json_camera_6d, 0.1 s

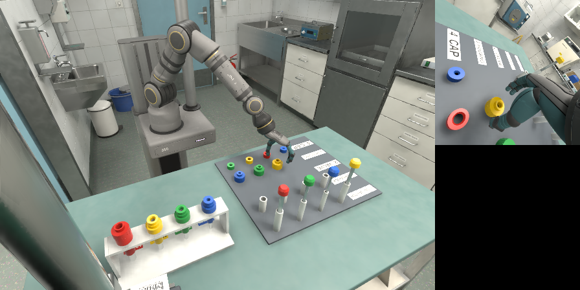R 223 41 861, 3 82 57, 88 26 -41, 64, tips 12 1 104, 17 77 105, 3 78 105. Base. Camera 595, -3 -82 -58
{"arm": {"position": [0.223, 0.041, 0.861], "rotation": [0.480, -0.515, 0.710, 0.877, 0.256, -0.407], "gripper": 0.064, "thumb": [0.012, 0.001, 0.104], "index": [0.017, 0.077, 0.105], "middle": [0.003, 0.078, 0.105]}, "base": [0.000, 0.000, 0.000]}

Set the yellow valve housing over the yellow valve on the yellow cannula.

{"arm": {"position": [0.224, 0.047, 0.864], "rotation": [0.480, -0.515, 0.710, 0.877, 0.256, -0.407], "gripper": 0.062, "thumb": [0.012, 0.003, 0.104], "index": [0.017, 0.077, 0.105], "middle": [0.003, 0.077, 0.105]}, "base": [0.000, 0.000, 0.000]}
